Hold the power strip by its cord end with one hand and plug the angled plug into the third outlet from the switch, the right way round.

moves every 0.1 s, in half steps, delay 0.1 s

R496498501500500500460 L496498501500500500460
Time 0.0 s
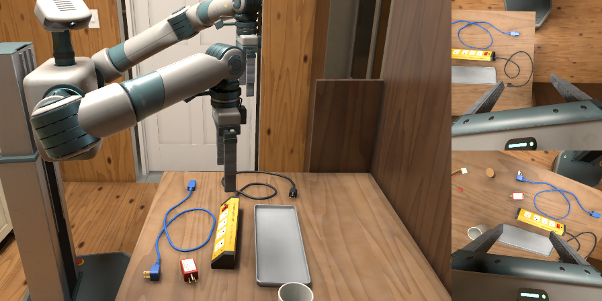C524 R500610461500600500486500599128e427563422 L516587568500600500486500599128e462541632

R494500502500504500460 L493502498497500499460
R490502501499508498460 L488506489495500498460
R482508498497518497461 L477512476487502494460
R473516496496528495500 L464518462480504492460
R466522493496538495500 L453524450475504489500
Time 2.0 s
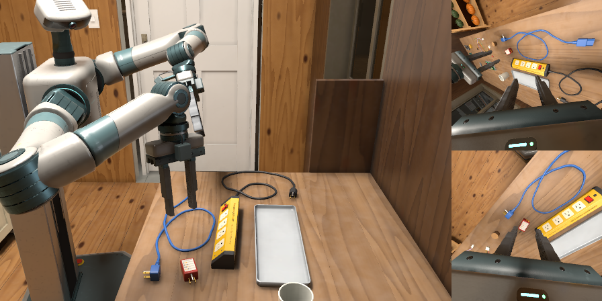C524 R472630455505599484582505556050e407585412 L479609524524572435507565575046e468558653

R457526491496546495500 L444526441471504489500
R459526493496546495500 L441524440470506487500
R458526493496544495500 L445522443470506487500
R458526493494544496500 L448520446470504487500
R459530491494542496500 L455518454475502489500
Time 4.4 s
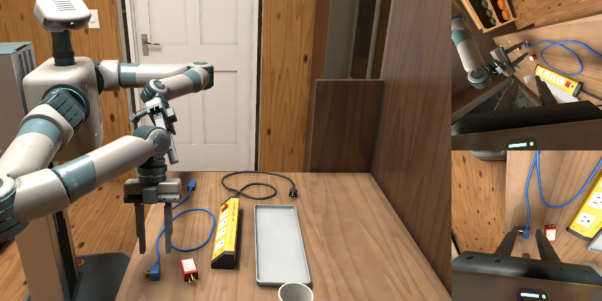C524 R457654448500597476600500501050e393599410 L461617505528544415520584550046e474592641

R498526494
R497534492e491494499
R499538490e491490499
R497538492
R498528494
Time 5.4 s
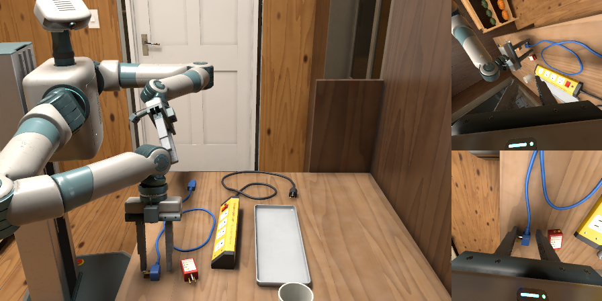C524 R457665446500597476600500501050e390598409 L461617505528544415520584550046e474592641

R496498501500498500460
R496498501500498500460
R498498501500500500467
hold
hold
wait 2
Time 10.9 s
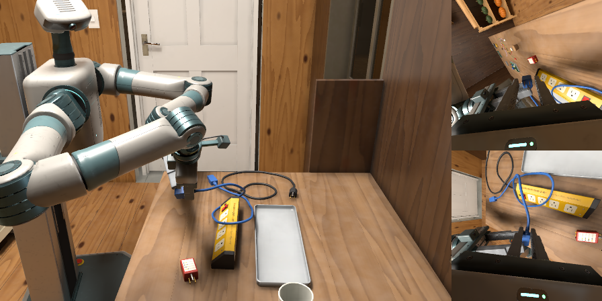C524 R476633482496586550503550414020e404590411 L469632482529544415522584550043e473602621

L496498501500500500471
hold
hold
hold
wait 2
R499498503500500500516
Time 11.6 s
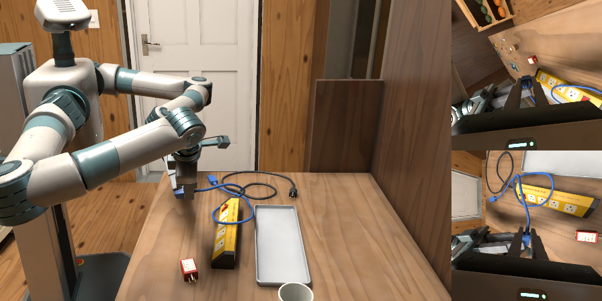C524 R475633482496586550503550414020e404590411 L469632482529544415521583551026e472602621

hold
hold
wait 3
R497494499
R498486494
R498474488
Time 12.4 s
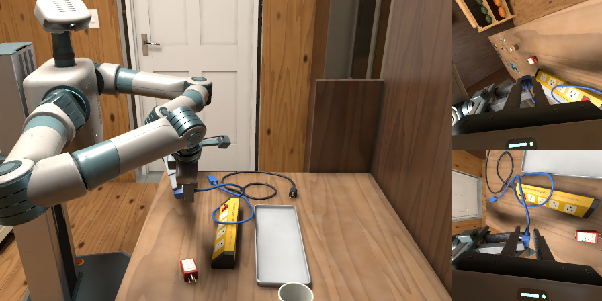C524 R476632481496586550503550414036e404590411 L469632481529544415521584551026e472602620

R499460479502500499500 L499496503498500501500
R504452473506500498506 L502494499494502500500
R507452470514500497500 L508490497488504502500
R509460471523500499500 L515488495482508502500
R514470472532498500500 L523484494476512504500
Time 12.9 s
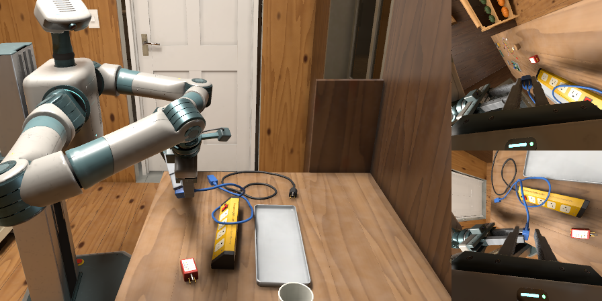C524 R477624476497584555503555416042e402590411 L470631481527541413521586547026e472604622

R514478474538498500500 L528480495472514503500
R515482476539498497500 L530478494468514505500e485576530
R516486480539500497500e491510499 L530478494468512505500e480584522
R517488482540500495500 L529478492468512505500e477582514
R518490485540500495500 L527478493467514503500e481566506
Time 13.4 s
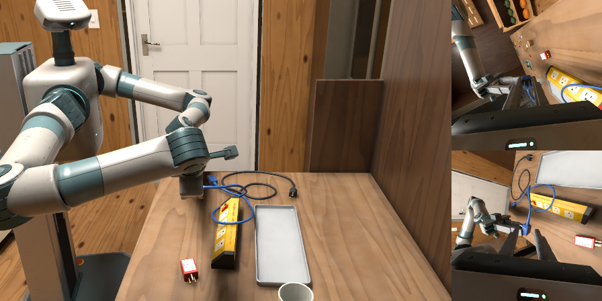C524 R480620470497564576505576436042e399592410 L476627479517522404521594525026e470617628

R519494487540500495500 L530478494468514505500e485546501
R518494492540500493500 L530478494468514505500
R520494495540500493500 L530476494468512505500
R518494498539500491500 L528478495468512505500
R520494502537500491500 L528478495470512504500
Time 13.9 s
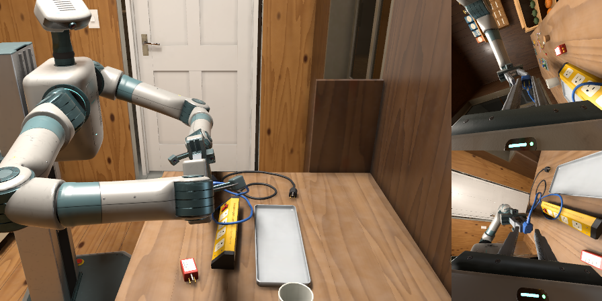C524 R485619468499537593510592463042e400593410 L483623477506498400518598500026e468626629

R518496502532502493500 L524480496473510503500e505480473
R514496504523502494500 L516484499480508503500e505480477
R507496502515502495500 L508488499487504500500e502488482
R501496502508500497500 L503492501494502500500e501494489
Le500496494
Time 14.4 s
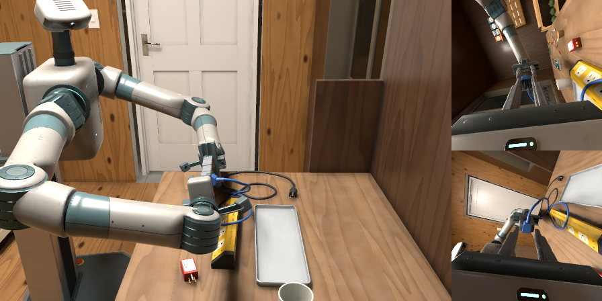C524 R489618468501518598514597482042e404592411 L488620476500482402515597483026e468623625

hold
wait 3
R495496504
hold
hold
hold
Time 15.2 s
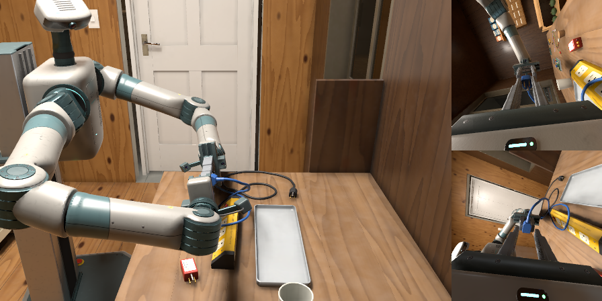C524 R488618468501518598514597482042e404592411 L488620476500482402515597482026e468623625

R498498511500498500497
R499500522498498501497
R498502532
R498502537
R497502535
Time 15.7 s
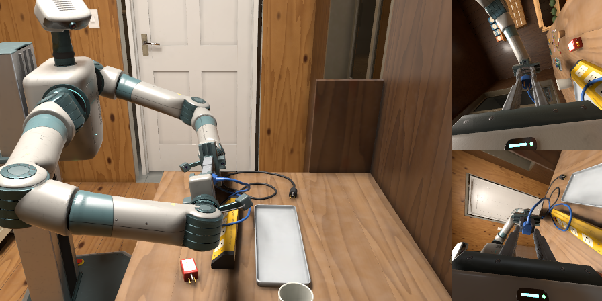C524 R489619471500518598514597482039e405592411 L488620476500482402515597482026e468623625

R497502528
R498502518500500500500
R497500510
hold
hold
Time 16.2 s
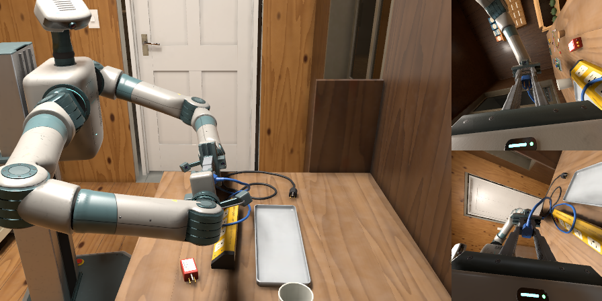C524 R489620476499518598514597482039e405592411 L488620476500482402515597482026e468623625

R497496503500500500461
hold
hold
hold
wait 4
L498500501500500500512
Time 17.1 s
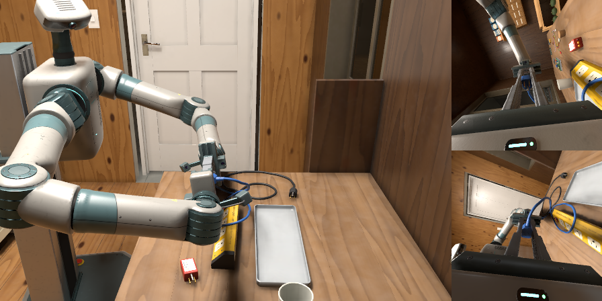C524 R489620476499519598514597482026e405592411 L488620476500482402515597482026e468623625

hold
R498498501
L497496503
hold
hold
L498498507
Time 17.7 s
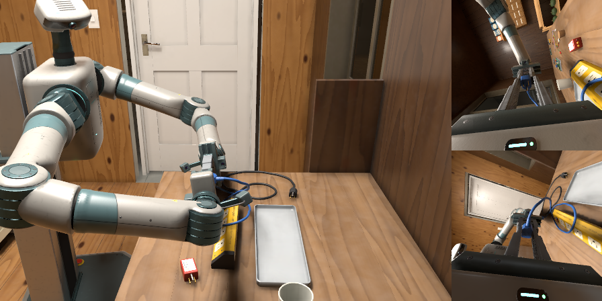C524 R488619476499518598514597482026e405592411 L488620476500482402515597482038e468623625

L497500516
L498504532
L497506552
R501496504497500499500 L500508561504498505500
R506494504494500496500 L503510558508494512500
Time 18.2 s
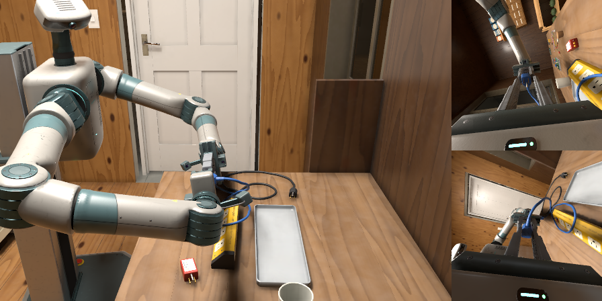C524 R489620476499518598514597482026e405592411 L488621482501482402515597482038e468624630

R515490506489500493500 L507508544513490519500
R523486507482502489500 L510508528517486526500
R530482509478502486500 L511508520521482531500
R535480509476502485500 L512508515524482532500
R537480509474502486500 L512508515524482532500e481546494
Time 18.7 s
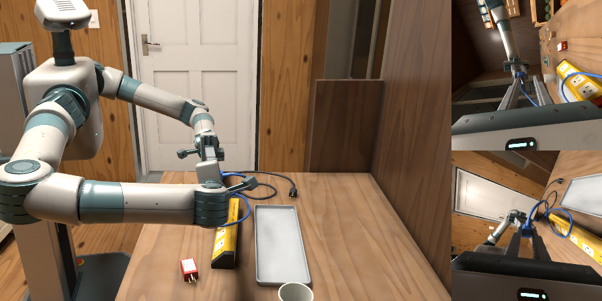C524 R493617477501529596520594471026e407590412 L491624490512496401498600496038e466630640

R539480508473502484500 L512506515524482532500e487532486
R539480508473502484500 L512508515522480533500e490524482
R537480509473502484500 L512506517522480533500e495512479
R537480509474502486500 L513508519524480532500e502498480
R539480508474500486500 L511508520524480532500e509484476
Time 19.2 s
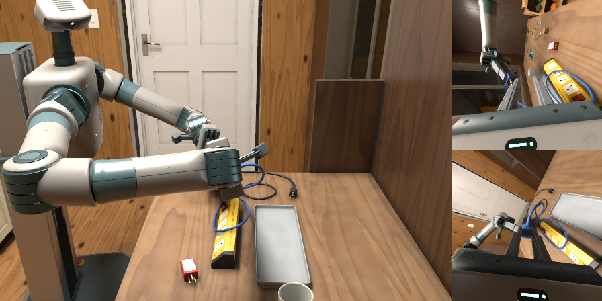C524 R502614478506548588529583453026e412586413 L494626493525518405473595511038e463638638

R539480508474500486500 L510508518524480532500
R539480508473502484500 L510508518524480532500
R539478508475502483500 L508508518524480532500
R538478506475502483500 L508508518524480532500
R539478508474502486500 L508508516524480534500
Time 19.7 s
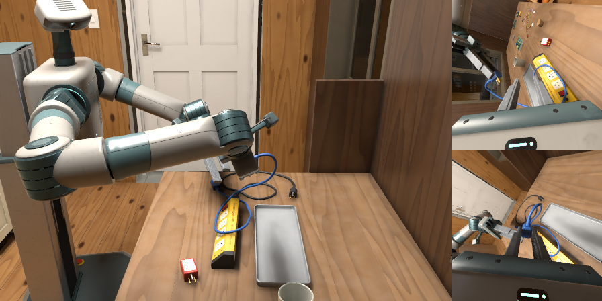C524 R512610480513563577538569438026e419580415 L497628497531542415447582522038e465632633

R539478508474502486500 L508508518524480534500
R539476508473500484500 L506510519524482534526
R538478506473500484500e530462519 L505514521524482532500
R538478506473502484500 L505518521524480532500
R540476505473502484500 L505520520524480532500
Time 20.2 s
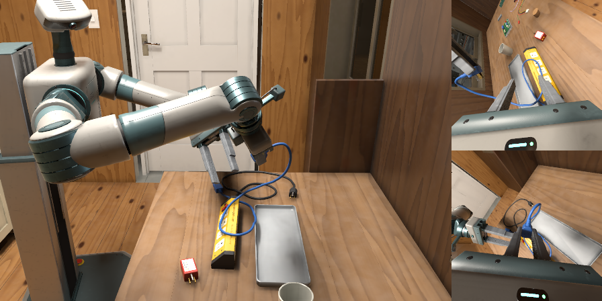C524 R521606481520575563544550425026e425573419 L499631501528565429425561526064e469622627

R540476505476502485500 L505520520524480532500
R537478504476500485500 L503522520524480532500
R531480504479500488500 L503522522524480532500
R523482505483500489500 L501522521522482533500
R512488504489502493500 L503522520522482533500
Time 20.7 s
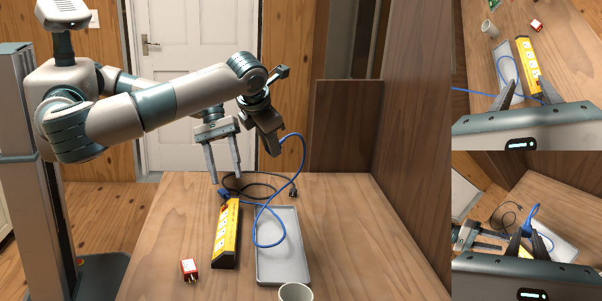C524 R529601481529583548548531418026e431566423 L501637505519582446409535522064e470613619

R505492502 L501522521524480532500
L501520521524480532500
L501518521523482530500
L500516519520484527500
L498510513515488520500
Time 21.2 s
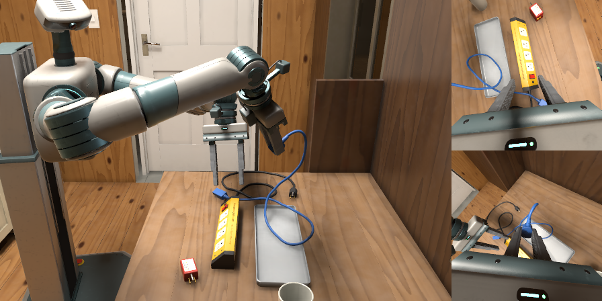C524 R531601481531584545548527416026e432564424 L501642509503593463401508512064e470607610

L497506510508492512500
hold
hold
hold
hold
R487506500497502499500 L498508501
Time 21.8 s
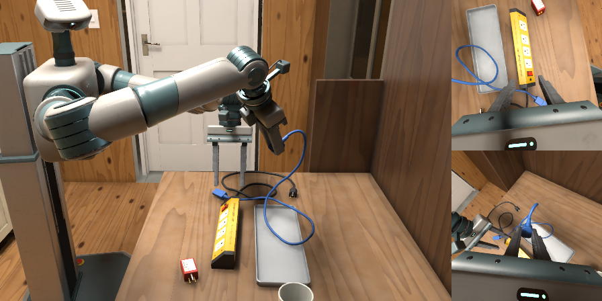C524 R531601482531584545548527416026e432564424 L502643511498595469400500507064e469604606

R477518500496508499500 L498520501
R458534495493516498500 L498540501
R444548492490522497500 L499554503
R431560490488526496500 L499562503
R425564490488528496500 L501558502
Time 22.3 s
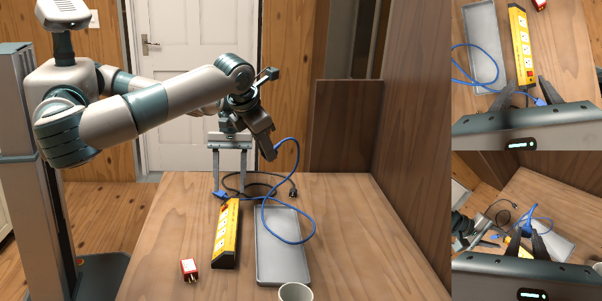C524 R525606481535585539541524412026e426568420 L502650510498595469400500508064e469608607

R423564490486528496500 L499554503
R423566490486530496500 L499548503500500500500
R423568490486530496500 L498540501e490528491
R422568489486530496500 L498530501
R420568487484530497500 L496518501
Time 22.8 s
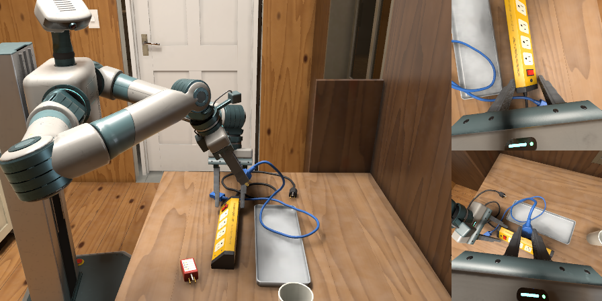C524 R509621478545587521520513403026e413581413 L502662511498595469400500507064e467615607

R422566489484530497500 L499510503500500500460
R427564489487528498500 L499502503500500500460
R435564490489524498500 L498500501500500500460
R453564493491518499500 L498498501499500498490
R469562496 L498498501499500498490
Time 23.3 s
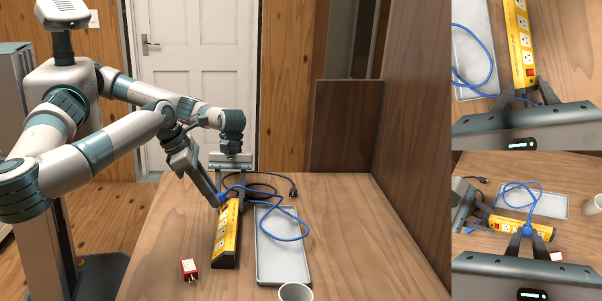C524 R492637475550587501498502400026e404590411 L502665511497595469400500508056e467617607

R485558499496506501500 L498498501500500500490
R492552501498502501500
R496540501
R498528501
hold
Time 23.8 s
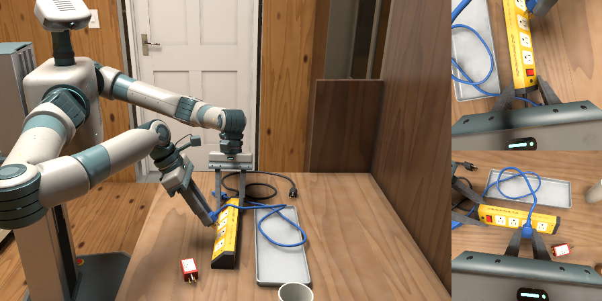C524 R489650475550587496493500400026e403592411 L502665510497595469400500508056e467617607

hold
R497498503
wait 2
R501500502
R503502501
R505504502
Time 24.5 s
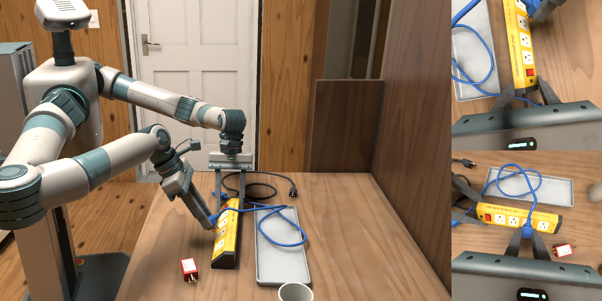C524 R489652475550587497493500400026e403592411 L502665510497595469400500508056e467617607

R507504502498502501500
R509506501
R509506501
R509508501
R507508502
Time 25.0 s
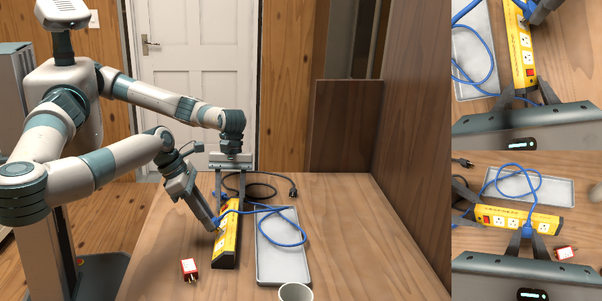C524 R491654475549587496493499400026e405591411 L502665510497595469400499508056e467617607

R507506502
R505506502
L498498501499500498500
hold
hold
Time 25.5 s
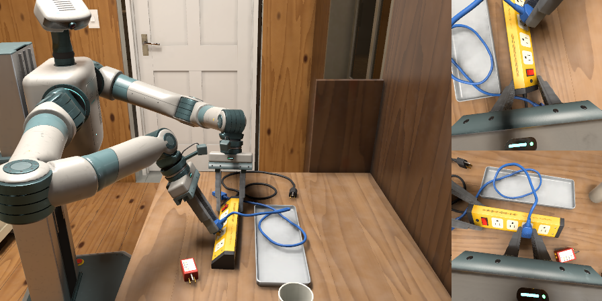C524 R492655475550587495492499400026e407590412 L502665510497595469400499508056e467617607

R501504502
R505506502 L496498501499502498500
R509512501 L496498501499504498500
R513516502 L494498502499508498500
R517520500 L494498502499510498500
R519522500 L492498501501512497500
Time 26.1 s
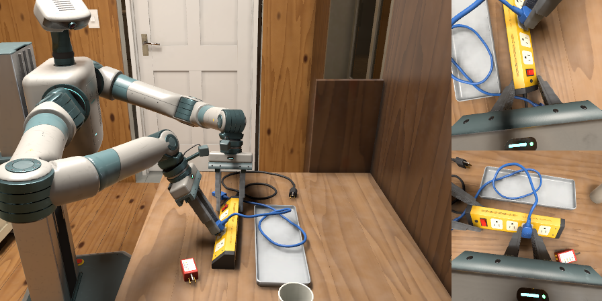C524 R494656475550587495492499400026e408590412 L502665511497595469400499508056e467617607

R521524499 L492498501501514497500
R523528499 L489498499501516497500
R523528499 L489498499499518498500
R521528499 L487498500500518500500
R520528497
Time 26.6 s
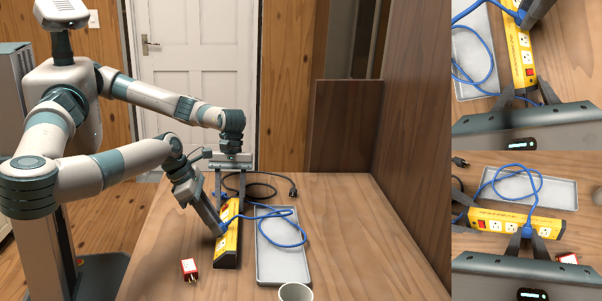C524 R496658475550587495493499400026e410589412 L502665511497595469400500509056e467617607

hold
R514522497 L488498496
L488498496500514500500
R508516499 L488498496500512500500
R504512499 L490498497500508500500
R496504499 L492498496500504500500
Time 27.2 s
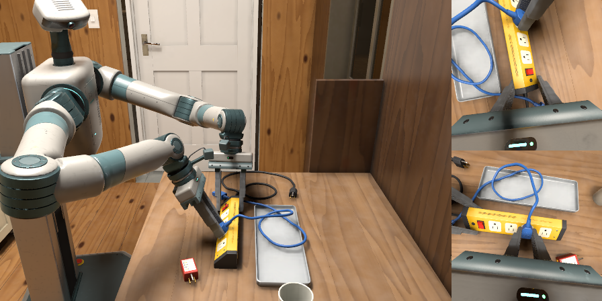C524 R496658475550587495493499400026e410589412 L502665511497595469401501510057e467617607

R490498501 L494498496500500500500
R485494501 L497498497500496500500
R484490503 L497498499500494500500
R486490503 L497498499
R493490504 L501498502
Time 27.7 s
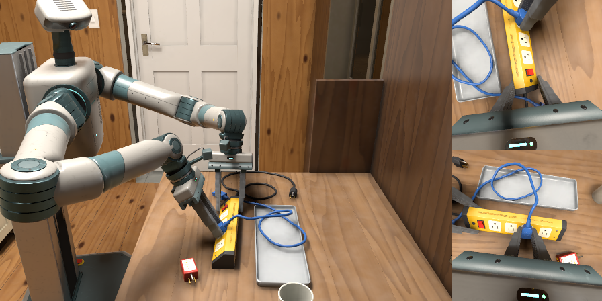C524 R495658474549587495492499400026e409590412 L502665511497595469400500509056e467617607

hold
R496492506
hold
R495494504502498499520 L501500502
hold
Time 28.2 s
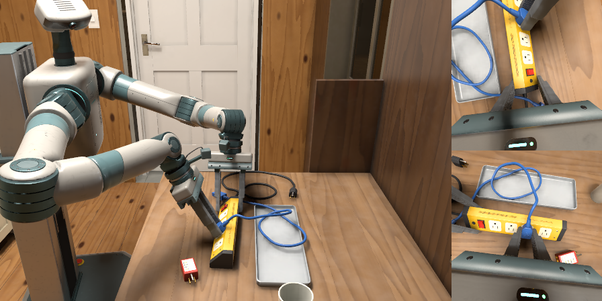C524 R494658474549587494492498400026e409589412 L502665510497595469400500509056e467617607

R497494503502498499500 L501498502
R499496503502498499500
R499498503501498497500 L501498502500498500516
R497496503
R494492502
